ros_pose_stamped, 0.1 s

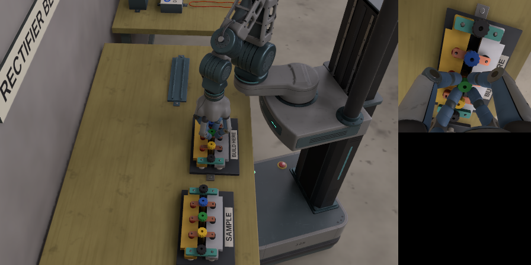R 396 91 76, 1 0 -100, -66 75 0, 21, tips 0 -20 157, 20 0 157, 0 20 158, -20 0 157. Base. Camera 718 978 1122, -20 -64 -75, -96 29 1
pose: {position: {x: 0.3960, y: 0.0909, z: 0.0762}, orientation: {x: -0.351, y: 0.936, z: -0.001, w: 0.002}}
gripper: {position: 0.0208}
thumb: {thumb_x: 0.0000, thumb_y: -0.0199, thumb_z: 0.1568}
index: {index_x: 0.0203, index_y: 0.0000, index_z: 0.1571}
middle: {middle_x: 0.0000, middle_y: 0.0199, middle_z: 0.1576}
ring: {ring_x: -0.0195, ring_y: 0.0000, ring_z: 0.1570}
base: {forward: 0.0000, left: 0.0000, turn_left: 0.000}

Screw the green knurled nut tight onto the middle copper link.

pose: {position: {x: 0.3957, y: 0.0900, z: 0.0731}, orientation: {x: -0.351, y: 0.937, z: 0.000, w: 0.003}}
gripper: {position: 0.0058}
thumb: {thumb_x: 0.0000, thumb_y: -0.0102, thumb_z: 0.1524}
index: {index_x: 0.0048, index_y: 0.0000, index_z: 0.1493}
middle: {middle_x: 0.0010, middle_y: 0.0039, middle_z: 0.1502}
ring: {ring_x: -0.0052, ring_y: 0.0000, ring_z: 0.1495}
base: {forward: 0.0000, left: 0.0000, turn_left: -0.001}
